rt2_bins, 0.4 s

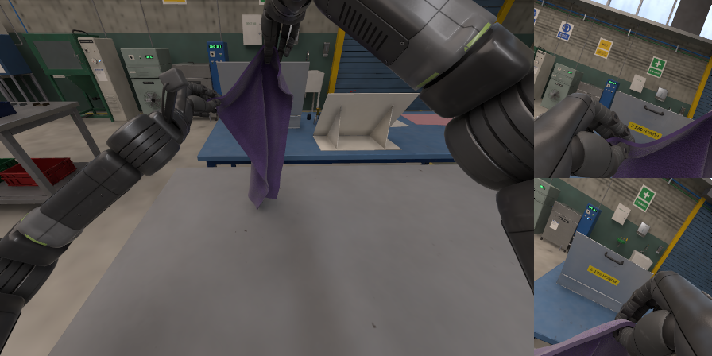R 675 0 472, 50 16 -85, 87 -4 50, 0, tips 14 44 123, 17 58 125, 3 55 124, -13 52 122, -27 54 109. L 639 117 381, 75 -61 -26, -65 -59 -49, 0, tips 13 -51 120, 22 -56 126, 2 -57 125, -12 -51 122, -28 -53 109. Base. Head 0 26. Camera 164 1 492, 82 0 -57, 0 -100 0

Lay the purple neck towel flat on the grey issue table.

0 130 117 128 132 131 144 255 128 128 128 128 128 128 128 128 128 128 128 128 128 128 128 136 130 144 163 142 107 255 128 128 128 128 127 129 128 128 128 128 128 128 128 128 128 128 128 128 128 128
